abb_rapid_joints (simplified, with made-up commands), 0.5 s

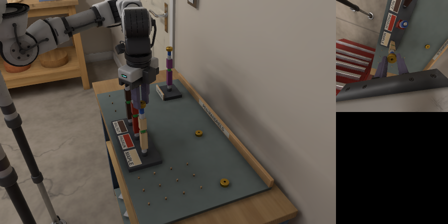R joints -20 97 76 120 77 99 135, 550 -264 233, -1 0 -100, 83 56 0, 25. Torso joints 663. Base. Camera 390 -927 685, 28 76 -58, 94 -34 0
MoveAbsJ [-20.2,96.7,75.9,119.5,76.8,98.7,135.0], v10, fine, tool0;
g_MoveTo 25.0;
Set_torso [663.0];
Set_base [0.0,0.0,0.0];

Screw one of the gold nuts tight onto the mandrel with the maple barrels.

MoveAbsJ [-19.8,95.1,75.5,119.7,78.0,99.9,152.0], v20, fine, tool0;
g_MoveTo 40.0;
